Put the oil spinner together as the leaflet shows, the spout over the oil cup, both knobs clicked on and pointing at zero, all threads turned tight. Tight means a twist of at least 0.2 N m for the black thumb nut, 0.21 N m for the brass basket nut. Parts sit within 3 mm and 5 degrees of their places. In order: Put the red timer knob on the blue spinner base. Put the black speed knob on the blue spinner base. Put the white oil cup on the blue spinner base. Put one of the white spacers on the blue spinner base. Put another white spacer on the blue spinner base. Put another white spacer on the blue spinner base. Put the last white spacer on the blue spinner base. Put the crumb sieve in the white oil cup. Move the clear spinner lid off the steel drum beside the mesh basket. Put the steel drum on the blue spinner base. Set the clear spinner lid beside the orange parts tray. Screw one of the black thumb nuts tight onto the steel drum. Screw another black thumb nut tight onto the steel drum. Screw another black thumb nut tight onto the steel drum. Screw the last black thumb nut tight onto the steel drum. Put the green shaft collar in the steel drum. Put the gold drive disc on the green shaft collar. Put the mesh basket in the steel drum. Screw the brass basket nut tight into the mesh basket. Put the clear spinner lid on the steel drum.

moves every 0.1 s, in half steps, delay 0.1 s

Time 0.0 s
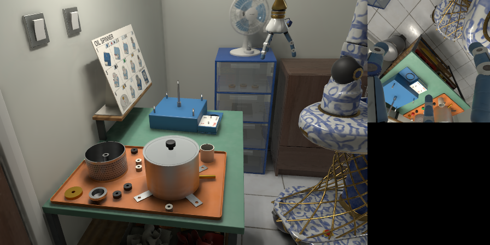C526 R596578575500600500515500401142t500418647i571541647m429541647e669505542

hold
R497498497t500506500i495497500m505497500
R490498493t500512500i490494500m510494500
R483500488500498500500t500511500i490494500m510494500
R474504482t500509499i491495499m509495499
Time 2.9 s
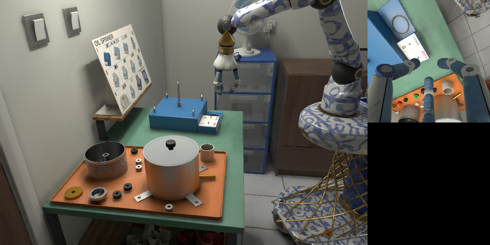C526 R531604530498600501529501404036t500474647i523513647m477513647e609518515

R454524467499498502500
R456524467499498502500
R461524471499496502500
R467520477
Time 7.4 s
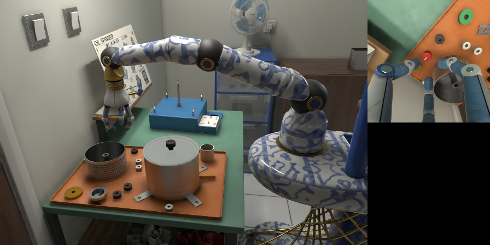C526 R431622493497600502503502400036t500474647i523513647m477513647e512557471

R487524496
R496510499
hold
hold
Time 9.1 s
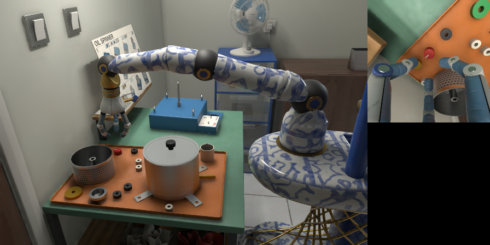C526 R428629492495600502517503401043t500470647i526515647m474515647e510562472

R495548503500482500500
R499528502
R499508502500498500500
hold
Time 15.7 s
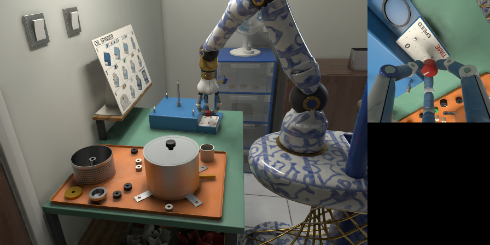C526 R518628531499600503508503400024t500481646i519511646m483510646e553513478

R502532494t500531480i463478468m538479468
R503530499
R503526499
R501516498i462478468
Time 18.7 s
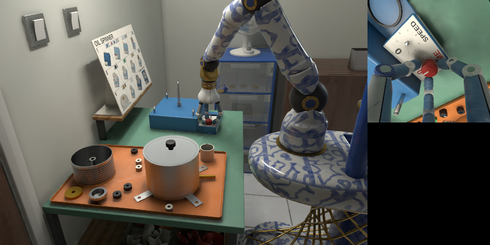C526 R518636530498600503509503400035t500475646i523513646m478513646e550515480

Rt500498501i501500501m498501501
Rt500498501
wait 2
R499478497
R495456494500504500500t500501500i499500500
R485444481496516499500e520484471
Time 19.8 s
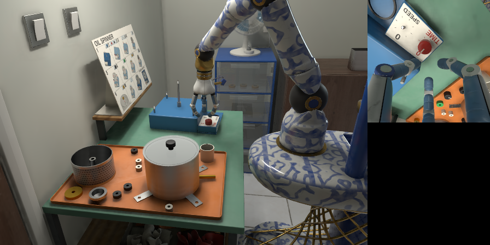C526 R510624521500600499484499401036t500474647i522513646m477513646e551513472

R420522414488572490500
R421528412489574488500t500499500
R422530413489574488500e437546459
R426530416489570488500e441550461
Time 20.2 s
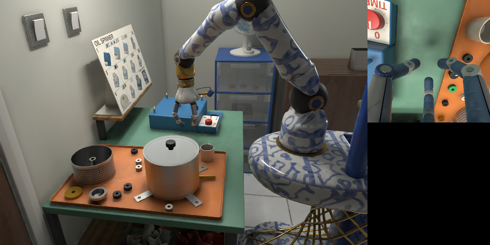C526 R494629503505599490436496423036t500474647i522513646m477513646e538521463

R432530424491564489500
R447528442493550489500
R464526461494534492500
R481516481497518497500
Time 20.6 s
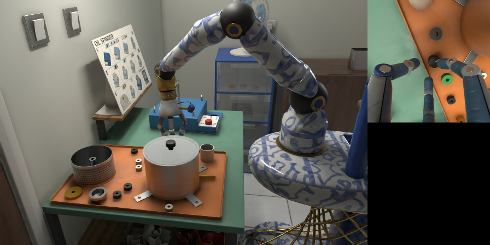C526 R481634489509598482410500456036t500473647i522513646m477513646e529530458

hold
hold
R502500501
R502502501
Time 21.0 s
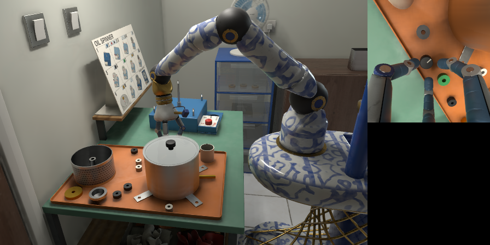C526 R479636487508598481408500461036t500473647i522513646m477513646e528531458

R502512501
R504522499
R504532499
R502534501
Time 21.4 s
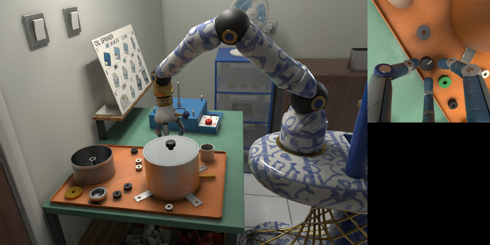C526 R480639487509598481408500461036t500473647i522513646m477513646e527532458

R499530502
R500524500
R500512500
Rm500500501
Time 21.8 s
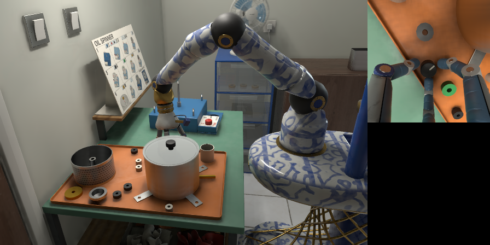C526 R480645488508598481408500461036t500473647i522513646m478513646e525534459

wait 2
R503502499
R503500499t500503500i498499500m501499501
Rt500505500i496498500m503498501
Rt500505500i496498500m504498500
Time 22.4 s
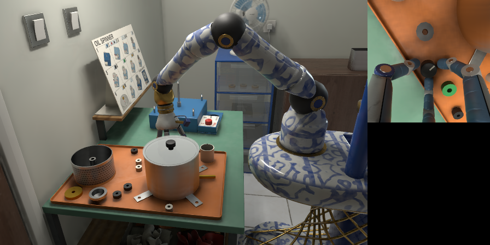C526 R480645488508598481408500461033t500476647i521512646m478513647e525534459

Rt500505500i496497500m505497500
Rt500505500i496497500m505497500
Rt500501499i499499499m501499499
Rt500504498i495497497m505497497
Rt500507496i491494495m509494495
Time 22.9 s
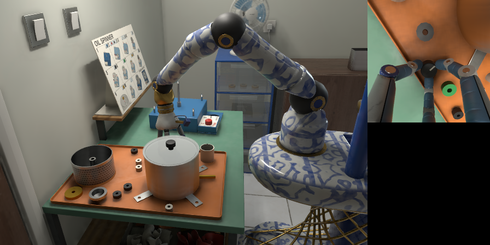C526 R480645487508598481408500461027t500479647i519511647m481511647e525534459

Rt500509496i489494495m511493495
R500500500
hold
Ri491494496
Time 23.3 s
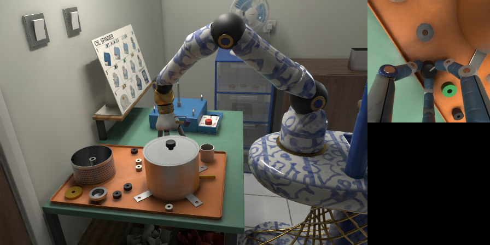C526 R480645487508598481408500461025t500480646i517511646m482511646e525534459

hold
hold
R500496500
R500492500
R500486500
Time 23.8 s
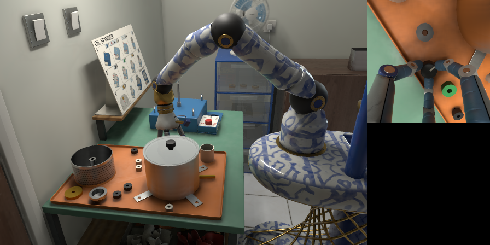C526 R480644487508598481408500461025t500480646i517511646m482511646e526534459

R500484500
R500488500e502496492
hold
hold
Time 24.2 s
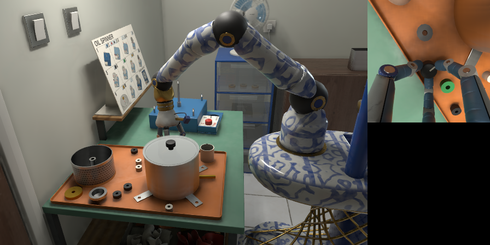C526 R480642487508598481408500461025t500480646i517511646m482511646e526533458

hold
R503480503500502500500
R512462508502510501500
R536446520504528499500
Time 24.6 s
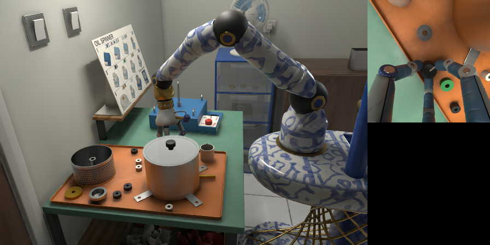C526 R481638488507598481407500463025t500480646i517511646m482511646e528531458

R559440533507548498500
R578446552509566499500
R587462565509578499500e555458498
R587476576507586498500e543470503
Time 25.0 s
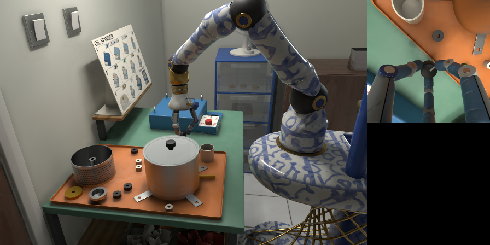C526 R496628498500599485400501507025t500480646i517511646m482511646e541520457

R582484580504588499500e531478510
R573490588504588501500
R566494592502586501500
R560496596499586502500
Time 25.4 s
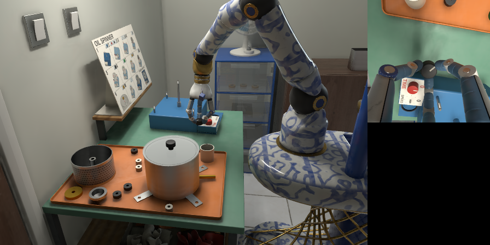C526 R511625516491599490425500566025t500480646i517511646m482511646e545516462

R552498600499586504500
R542502601498582506500e468522542
R533504596496574507500e465528546
R524508577496558505500
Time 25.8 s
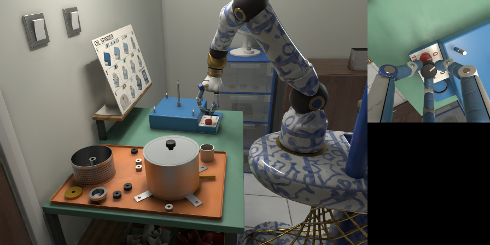C526 R521625537482598495475500597025t500480646i517511646m482511646e540521471

R514510555499540504500
R506508527499520502500i491493496
R501504509t500507498i493494497m509495497
Rt500505498i495495497m507496497
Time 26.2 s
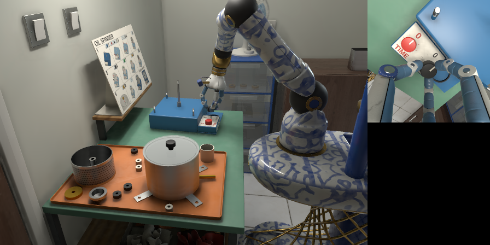C526 R523627544480598497494502600025t500480646i518510646m482511646e537523476

hold
hold
hold
R500510500500502500500
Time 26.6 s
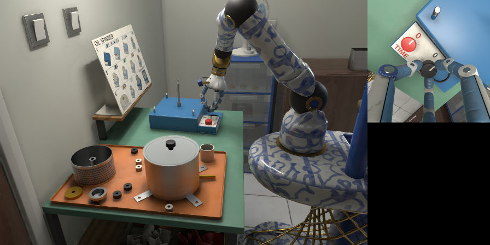C526 R523627544480598497493501600026t500479646i518510646m482511646e537523476

R501520503
R501528503500504500500
R502530501500504500500
R502528501
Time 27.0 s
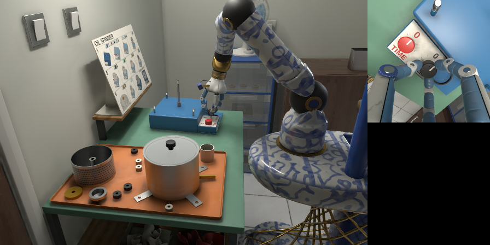C526 R523632544480598498496502600026t500479646i518510646m482511646e535526478

R502524501t500506498i494497498m506495497
R500514500
hold
hold
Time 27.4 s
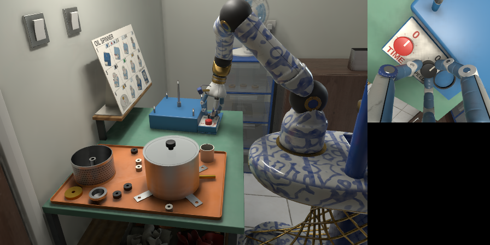C526 R523635544480598498496502600026t500479646i518510646m482510646e534527480

Rt500505498i495497498m504497498
Rt500502499i498499499m502499499
Rt500499500i501500500m499500500
Rt500498500i501501500m499501500
Rt500498500i502501500m498501500
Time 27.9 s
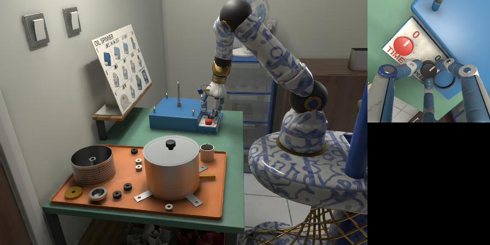C526 R523635544480598498496501600029t500477647i519511646m480511646e534527480

Rt500498500i503501500m498501500
Rt500498500i503502500m498501500
Rt500498500i504502500
hold
Ri505503501
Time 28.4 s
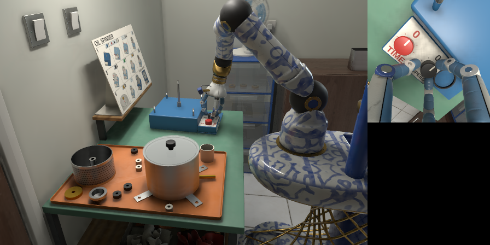C526 R523636544480598498496501600032t500474647i519511645m478512646e534527480

hold
Ri506503502
R497500501498504499500
R497500501496526492500i506503502
R496500501495552484500e465528472
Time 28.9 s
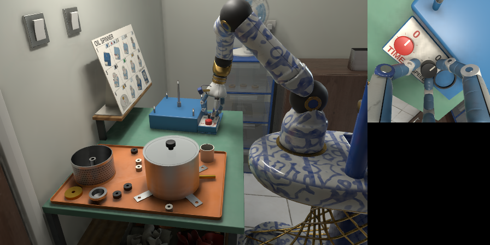C526 R523636544480598498499502600033t500474647i521511645m478512646e533528479

R494500498493564481500i506504501
R494500500496566480500
R497502501498568480500e458548468
R498502499500562481500t500503500i500500501m502499500
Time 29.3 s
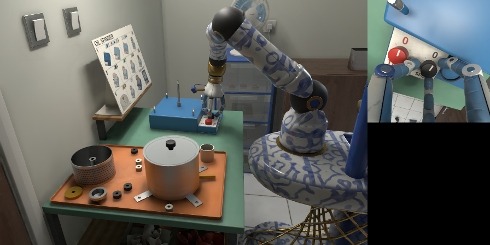C526 R523635545493600500544503590037t500474647i525514646m478512646e524536472

R498500499499538489500t500505500i496498500m504498500
R500500500499514496500t500505500
R502500501t500505500i495497499m504498500
R500500500t500501500i495497500m504498500
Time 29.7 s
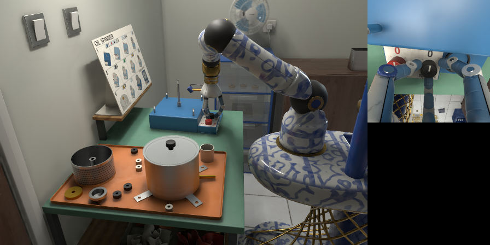C526 R523636544500600500564500577030t500478647i523513647m481511646e521539470

Rm499500500
Rt500499499i496498500m499500500
Rt500507497i493496497m508495496
Rt500520491i479488488m524486487
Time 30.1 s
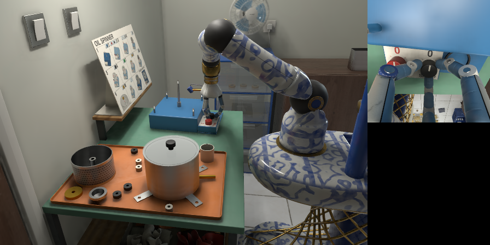C526 R523636544500600500564500577028t500478647i519511647m481511647e521539470

Rt500526486i471483480m532482478
Rm530483479
Rm528483480
Rt500523488m528482480
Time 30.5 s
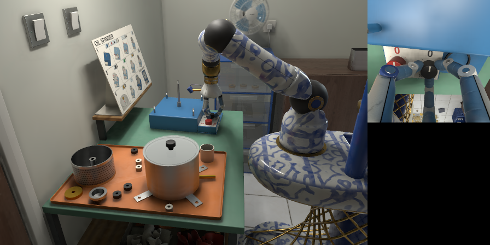C526 R523636544500600500564500577022t500481646i518510646m485510646e521539470

hold
hold
R500504500
R500510500
R500514500
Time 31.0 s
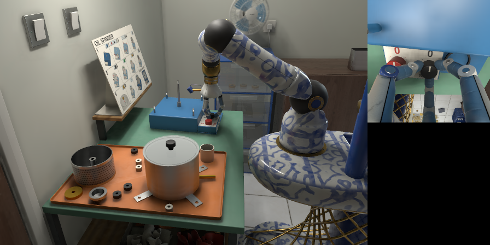C526 R523636544500600500564500577022t500481646i517510646m485510646e521540471

R500514500t500525486i471484479m529481478
R500516500t500528484i468482476m532479475
R500514500t500530481i465480472m534477470
Rt500532480i464479470m537477468
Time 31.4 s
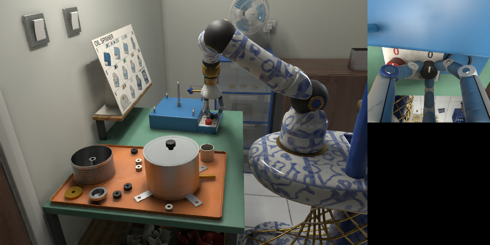C526 R523637544500600500564500577021t500482645i517510645m485510645e521540471

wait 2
R500506500
R499502502
R499498502
R499494502
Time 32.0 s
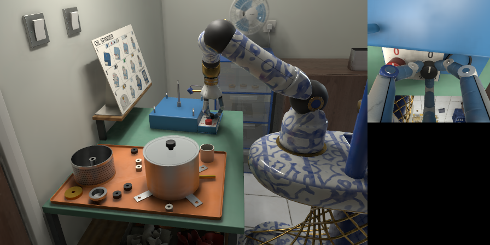C526 R523637544500600500564500577021t500482645i517510645m485510645e521540471

hold
R500494500
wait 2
R499496502
R499500502t500525486i471483479m529482478
Rt500509496i489494495m511493495
Rt500499500i500500501m500500501
R500500500t500499500i501501500m499501500
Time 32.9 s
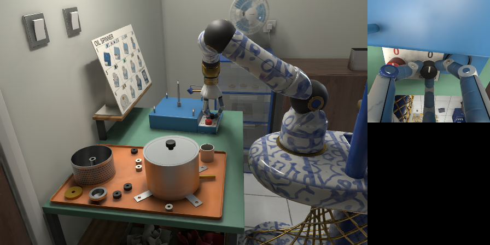C526 R523637544500600500564500577025t500479646i518510646m483511646e521540471

Rt500499500i501501500
Rt500499499i501501499m499501499
Rt500497499i503502499m497502499
Rt500496499
Rt500498500i502501500
Rt500498501i501501501m497501501
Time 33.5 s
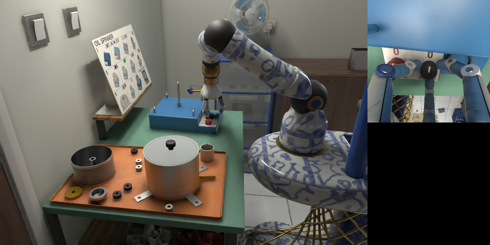C526 R523637544500600500564500577032t500475645i521512645m480513645e521540471

Ri501501501
Rt500498501i501501501m497500501
hold
hold
Ri501500501
hold
R500502500
Ri502500500
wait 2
R501484498
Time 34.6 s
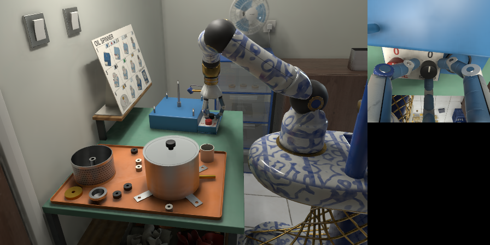C526 R523637544500600500564500577037t500474646i523513646m477513646e521539471

R500462492t500496500i504502500m497502500e508486482
R497444476t500491500i508505500m492505500
R493440456500498500500t500490500i508505500m491505500
R489452427500494500500
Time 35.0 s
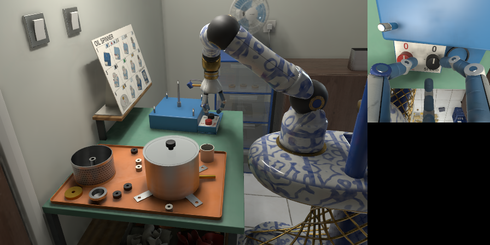C526 R522627539500600500563500577052t500466647i530517646m471517646e525534463

R486470405500492500500e534474410
R484488390501492498500e535484402
R485500386499492497500e539490403
R486504385498492499500e544496407
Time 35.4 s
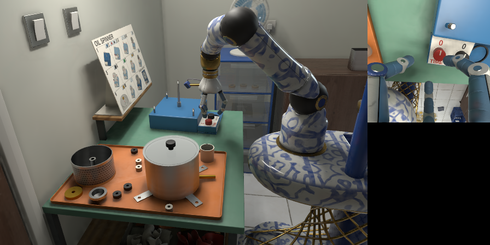C526 R519623518500600501559499581058t500463646i532518646m468519646e533529443

R484506384498492499500
R484508384498492499500
R483508386498492499500
R485510393498494499500e551514424
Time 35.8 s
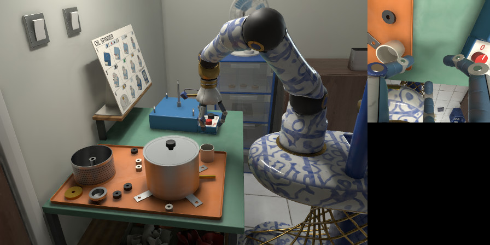C526 R515624493500600501554500584059t500463646i532518646m468519646e545530424

R486512403498494499500
R490514426
R493514450498496499500
R496508474
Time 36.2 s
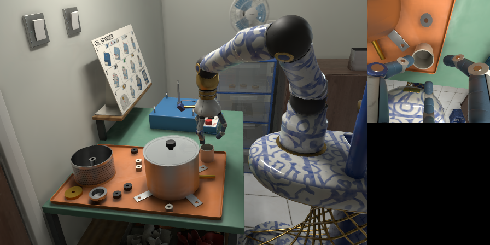C526 R513627477500600501551499586059t500462646i532518646m468519646e552533413

hold
R500500500
hold
R500502500
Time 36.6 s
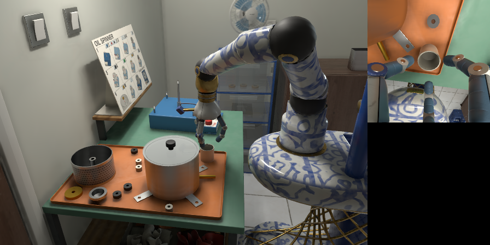C526 R513628476500600500551500586059t500462646i532518646m468519646e553533413

R499512502
R501524503
R501534503
R502540501t500503500i498499500m502499500
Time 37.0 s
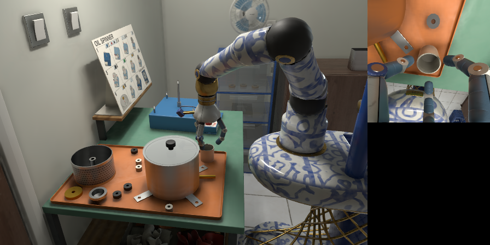C526 R513632476500600500551500586059t500462646i532518646m468519646e550534414

R502534501t500505500i496498500m504498500
R500524500
R500512500t500505500i496498500m504498500
Rt500505500i496498500m504498500
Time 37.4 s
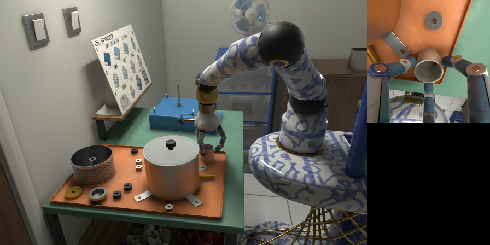C526 R513638476500600500551500586049t500468646i529516646m471517646e548536414

Rt500505500i496498500m504498500
Rt500499500i501500500m504498500
Rt500504499i495497499m504497499
Rt500508497i490494496m509494496
R500496500t500513496i485491494m513492495
R501482504e505498497
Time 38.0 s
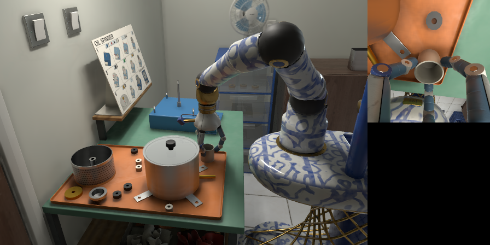C526 R513638476500600500551500586045t500470646i527516646m474515646e548535414

R502466513t500511496e510492501
R506450535500504500500m513493495e503482516
R508442561500506500500e492478533
R512446588500508500500e471478552
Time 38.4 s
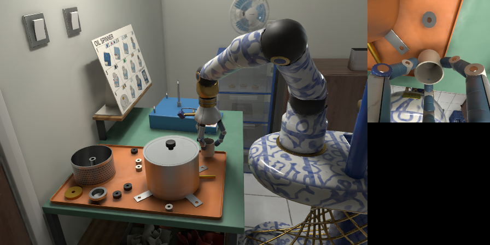C526 R514629481500600500552500585044t500471646i527516646m474515646e548532417

R515458605500510500500
R517468614501510498500
R518476617501510498500
R518482617502510501500
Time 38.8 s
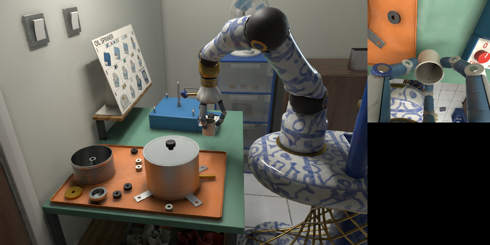C526 R517621503500600499558500582044t500471646i527516646m474515646e539528434

R517486619502510501500e455504591
R517490619502510501500e454514594
R517494619503512499500
R518498617502512501500
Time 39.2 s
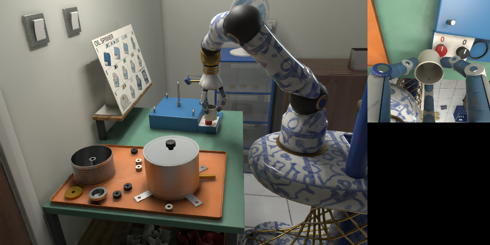C526 R521618528500600499564501577044t500471646i527516646m474515646e530530455

R518504617502510501500
R516512610502510501500e475532599
R513522598502508501500e478538590
R510532570502506501500
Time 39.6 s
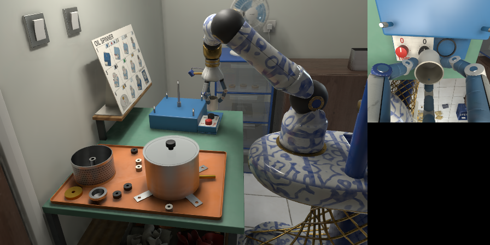C526 R525620552501600499570500571044t500471646i527516646m474515646e525536477

R506536542
R502524515
hold
hold
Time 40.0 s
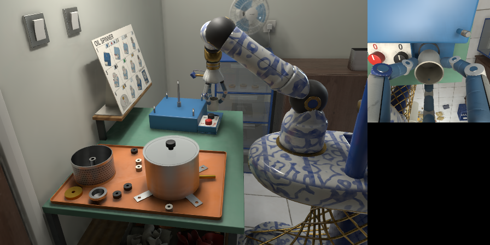C526 R527625560501600500571500570044t500471646i527516646m474515646e523539482

R498500499
hold
hold
R500514500
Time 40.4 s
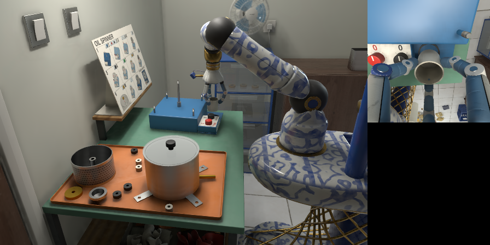C526 R526625560500600500571500570044t500471646i527516646m474515646e523539482

R503528499
R503538499
R503538499
R500536500
